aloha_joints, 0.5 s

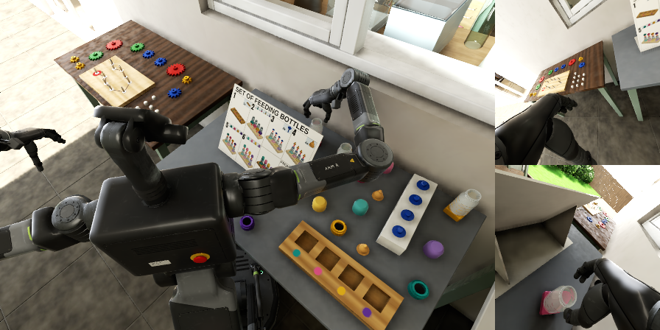R joints 48 78 -37 76 111 -77 -60, 443 -507 151, 0 0 -100, 63 78 0, 58, tips 15 10 124, 24 83 126, 6 83 125, -10 40 66, -21 39 60. L joints 99 103 -70 118 104 -77 -2, 329 432 293, 0 -1 -100, -94 34 0, 96, tips 15 12 123, 21 -106 124, 4 -106 125, -13 -107 122, -28 -104 102. Torso joints 277. Base. Camera -338 -216 974, 59 1 -81, -12 -99 -10
[1.731, 1.803, -1.215, 2.066, 1.809, -1.336, -0.038, 1.00, 0.015, 0.012, 0.123, 0.021, -0.106, 0.124, 0.004, -0.106, 0.125, -0.013, -0.107, 0.122, -0.028, -0.104, 0.102, 0.839, 1.361, -0.644, 1.321, 1.941, -1.342, -1.046, 0.60, 0.015, 0.010, 0.124, 0.024, 0.083, 0.126, 0.006, 0.083, 0.125, -0.010, 0.040, 0.066, -0.021, 0.039, 0.060, 0.277, 0.000, 0.000, 0.000]

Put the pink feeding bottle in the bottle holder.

[1.731, 1.803, -1.215, 2.066, 1.809, -1.336, -0.038, 1.00, 0.015, 0.012, 0.123, 0.021, -0.106, 0.124, 0.004, -0.106, 0.125, -0.013, -0.107, 0.122, -0.028, -0.104, 0.102, 0.778, 1.349, -0.654, 1.308, 1.952, -1.281, -1.089, 0.40, 0.015, 0.019, 0.124, 0.024, 0.072, 0.126, 0.006, 0.073, 0.125, -0.010, 0.040, 0.066, -0.021, 0.039, 0.060, 0.277, 0.000, 0.000, 0.000]
